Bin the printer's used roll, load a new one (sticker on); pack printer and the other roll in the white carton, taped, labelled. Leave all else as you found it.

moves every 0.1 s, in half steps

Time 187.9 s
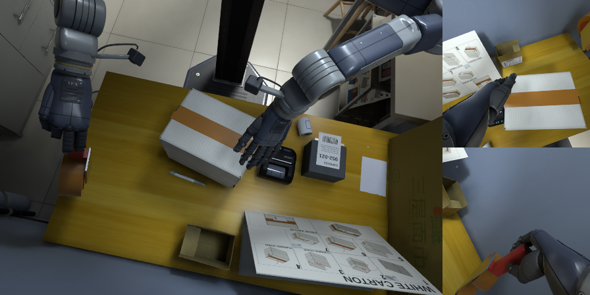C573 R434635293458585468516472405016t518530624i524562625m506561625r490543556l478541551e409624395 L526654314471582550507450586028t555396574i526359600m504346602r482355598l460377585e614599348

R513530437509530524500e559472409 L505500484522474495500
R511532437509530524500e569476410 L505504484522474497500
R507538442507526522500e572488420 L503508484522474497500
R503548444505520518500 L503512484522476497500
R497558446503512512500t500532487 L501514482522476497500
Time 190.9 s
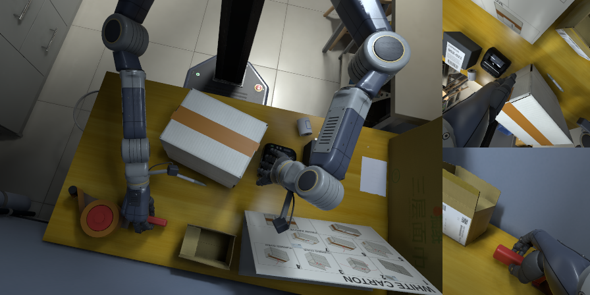C573 R461715258514594470482472406017t513530624i523562625m503561623r490543556l478541551e446653374 L525668295423539550451413492028t555396574i526359600m504346602r482355598l460377585e588616337

hold
Rt509533486
Rm502484493
L502496504
hold
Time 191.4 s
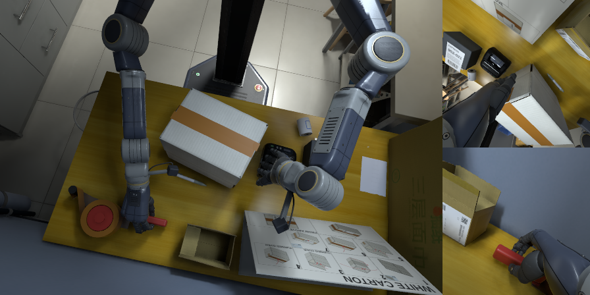C573 R461715258514594470482472405017t514530624i523563625m505562623r490543556l478541551e446653374 L525668295423539550451413492028t555396574i526359600m504346602r482355598l460377585e589616337

hold
hold
R502498504498500498500
hold
R502500504
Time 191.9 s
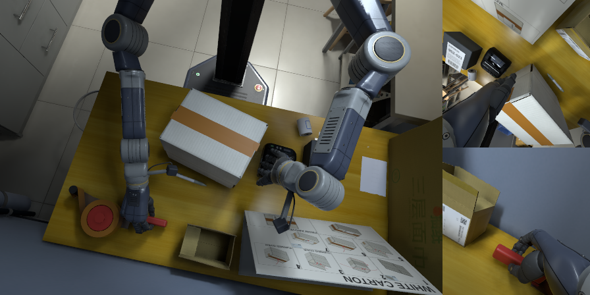C573 R460715258515594469482472406017t515530624i523563625m506562623r490543556l478541551e446653374 L526668295423539550451413492028t555396574i526359600m504346602r482355598l460377585e589615337

hold
R502500506500500502500t504520493i499489496m500490496
Rt501504499i500498499m500498499
Rt500499500i500501500m500501500
Rt500497500i499502500m500502500
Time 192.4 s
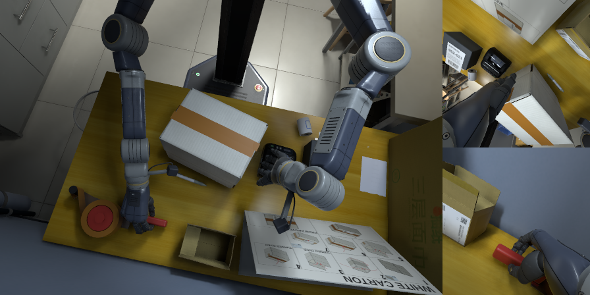C573 R460715258514594470482472406020t515529624i523565626m506564624r490543556l478541551e446653374 L526668295423539550451413492029t555396574i526358600m504346602r482355598l460377585e589615337

R502500504500500500500t500497500i499503500m500503500
Rt500493500i500506500m500506500r500499501l500499501
Rt500487500i501513500m500515501r500500503l501498503
Ri501511500m500512501r500499504l501498505
Rt500493500r500497505l500499503
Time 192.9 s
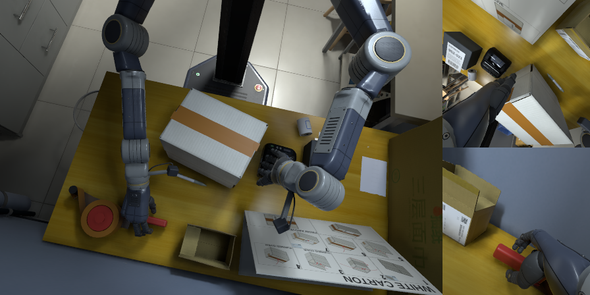C573 R461715258514594470482472405044t515517624i523576626m506576625r490543559l479539554e446653374 L526668295423539550451413492029t555396574i526358600m504346602r482355598l460377585e589615337

Rr500498506l500500502
Rl500500502
hold
Rr500500502
Rl501500502
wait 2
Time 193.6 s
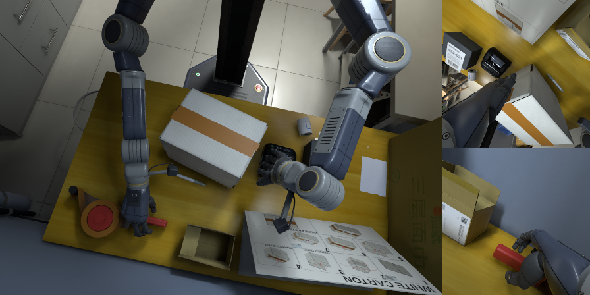C573 R460715258514594470482472405048t515515624i523578626m506578625r490540566l479539559e446653374 L526668295423539550451413492029t555396574i526358599m504346602r482355598l460377585e589615337

R502488506l500500501
R502466508
R502446508500500502500
R502438506
R500436504
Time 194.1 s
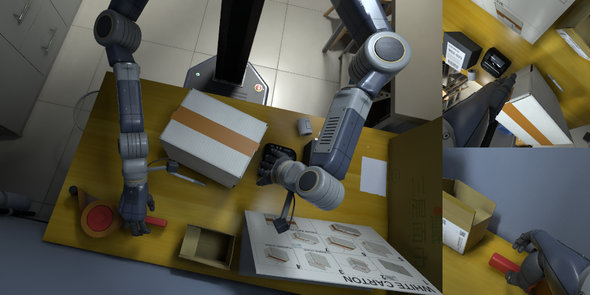C573 R461705259513594470483472406048t515515624i523578626m506578625r490540566l479539559e441652375 L526668295423539550451413492029t555396574i526358599m504346602r482355598l460377585e589615337

R500434504
R502444502
R500470502e494482494
hold
hold
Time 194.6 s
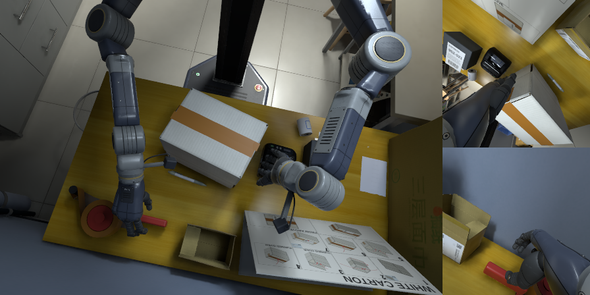C573 R461694259513594470482472405048t515515624i523578626m506578625r490540566l479539559e438648375 L526668295423539550451413492029t555396574i526358599m504346602r482355598l460377585e589615337

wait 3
R500498504
R500496506
hold
hold
R500500502
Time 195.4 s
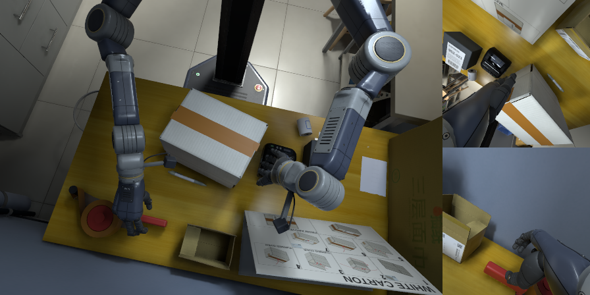C573 R461694259513594470483472405048t515515624i523578626m506578625r490540566l479539559e437649376 L526668295423539550451413492029t555396574i526358599m504346602r482355598l460377585e589615337

Rt510505501i501508500m500503501r500500501
Rt536523496i502524497m500514502r500498510l500500502
Rt552545482i503550484m500547497r497518543l498503523 Li500498497
Rt544563464i502550478m499565483r493567551l490533544
Rt509568454i501535479m498552480r493600523l484571532
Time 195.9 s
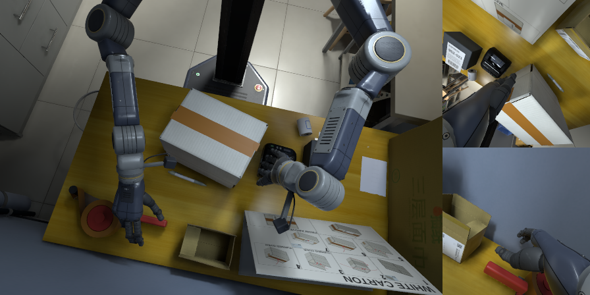C573 R461694259513594470483473405053t567554610i526624614m506622624r487556609l477542583e438649376 L526668295423539550451413492029t555396574i526358599m504346602r482355598l460377585e589615337

Rt488550464i500518485m498525484r495584493l484576507
Rt484527480i500509492m499509491r499542481 Li501498497
Rt493508495i500506494m500507493r500512491
Rt496501501r500506494l498507493
R499488516508508494500t498500501i500500499r500505495l498505494
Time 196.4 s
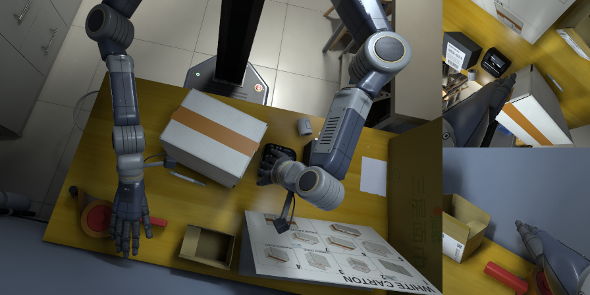C573 R461694259513594470483472405029t557603575i526642599m504652603r483642601l461618590e437649376 L526668295423539550451413492028t555396574i527359600m504346602r482355598l460377585e589615337

R498478532515520485500
R496472538519524481500i500499500m500501499
R496472538519524479500l500501499
R496472538519524479500i501503496
R498472538521524479500i501505494
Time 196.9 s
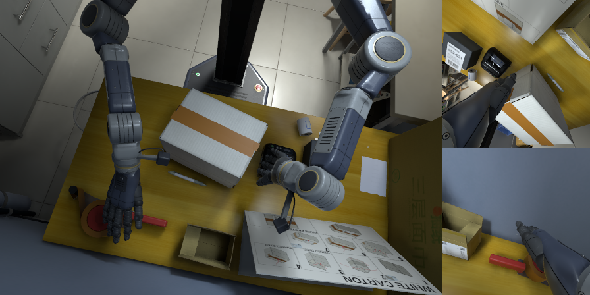C573 R460688268525595482460493409027t555604575i526638603m504654602r483645597l460623585e434648378 L526668295423539550451413492028t555396574i527359600m504346602r482355598l460377585e589615337

R496472538521526481500
R494472538519526481500
R496474538519524481500e490484499
R496474540521524481500i500499500
R494472540521524481500i500503496
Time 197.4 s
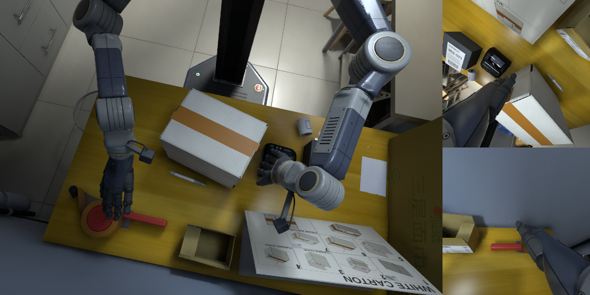C573 R459681279539592492440518422028t555604575i527640601m504654602r483645597l460623585e431645379 L526668295423539550451413492028t555396574i527359600m504346602r482355598l460377585e589615337

R494472538519524479500i500503496
R496474538519524479500
R496476536521524481500
R498478534521524481500
R502482534519524481500
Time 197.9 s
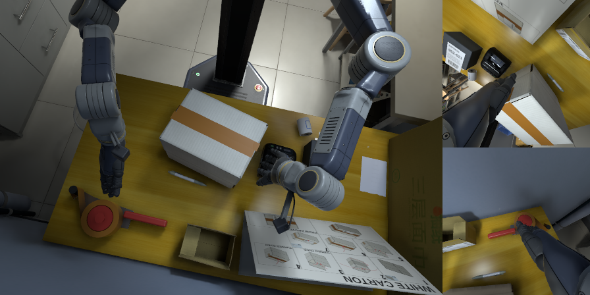C573 R458674288553585497430541442028t555604575i526640601m504654602r483645597l460623585e429643379 L526668295423539550451413492028t555396574i527359600m504346602r482355598l460377585e589615337

R506484532519522481500
R508488532519522481500
R514490531517522481500
R516492533517522481500e500502500
R518494531519522481500e500502500
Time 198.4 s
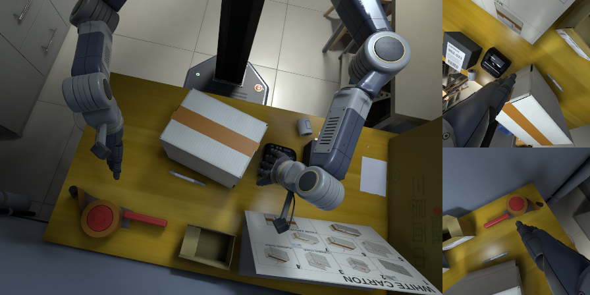C573 R461671297568573497430564469028t555604575i526640601m504654602r483645597l460623585e429644380 L526668295423539550451413492028t555396574i527359600m504346602r482355598l460377585e589615337

R520496529519522483500
R522496527517522483500
R520496527517522481500
R520498529519522481500
R520498527519522481500
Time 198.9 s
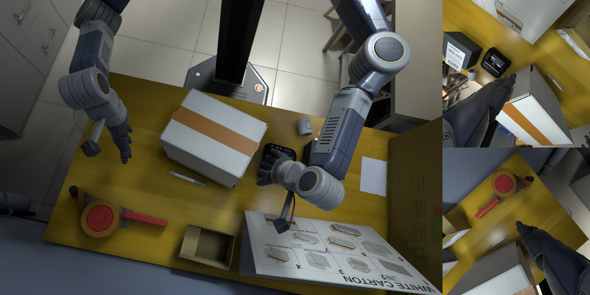C573 R467669305579561492438579497028t555604575i526640601m504654602r483645597l460623585e430648380 L526668295423539550451413492028t555396574i527359600m504346602r482355598l460377585e589615337

R520498527517522481500e498508508
R520498527517522483500e491504513
R520496527517522483500e487502515
R522498529517522481500e487504515
R520498529517522481500e487504517
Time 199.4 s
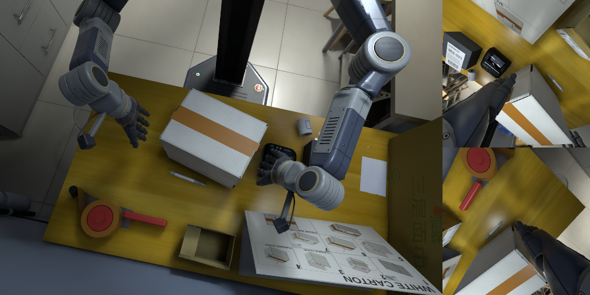C573 R473669311585549483455586523028t555604575i526640601m504654602r483645597l460623585e427650384 L526668295423539550451413492028t555396574i527359600m504346602r482355598l460377585e589615337

R520496529517522481500e487506517
R520496527517522481500e487506519
R520498527517522483500e487506519
R513498519511514487500e491502513
R505498510
